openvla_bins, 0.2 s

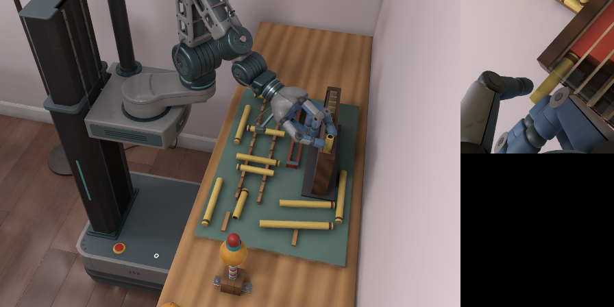R 231 -40 1177, 70 68 -21, 68 -54 50, 28, tips 0 -20 157, -23 0 94, 0 26 158, 17 0 122. Base. Camera 1877, 1 -68 -73

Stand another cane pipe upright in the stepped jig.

129 116 109 144 132 127 44 128 128 128 128 128 128 128 128 128 128 128 128 128 128 128
